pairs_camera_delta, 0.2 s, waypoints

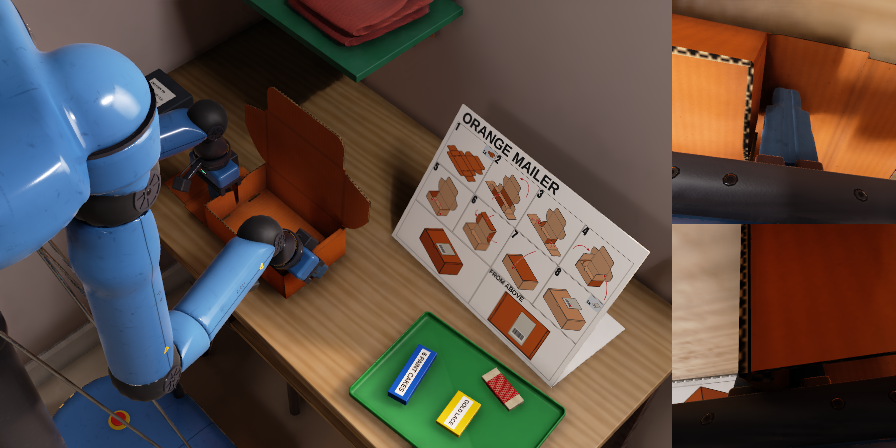R -38 79 1674, 38 25 89, -69 -57 46, 13. L -228 -44 1777, 1 63 78, -69 -56 46, 0. Base. Camera 1381, 0 -63 -78

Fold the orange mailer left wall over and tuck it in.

R: position x=+1 y=+2 z=+1 rotation rx=+0.3 ry=+0.4 rz=-0.2 grip=-4 | L: position x=+0 y=+1 z=+0 rotation rx=+0.1 ry=-0.1 rz=+0.1 grip=+2 | base forward=+0 left=+0 turn_left=+0.0
